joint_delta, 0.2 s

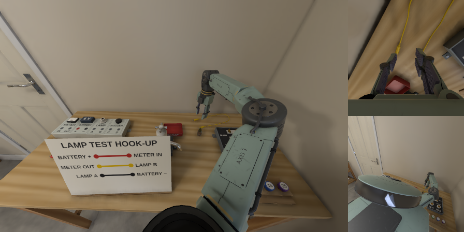R joints 37 109 -105 64 -63 86 64, 857 -54 74, -2 5 -100, -65 -76 -2, 46. Torso joints 608. Base. Head 10 40. Camera 240 15 548, 76 14 -64, 18 -98 0

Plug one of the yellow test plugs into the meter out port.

R480490482469510493609500 B500500500
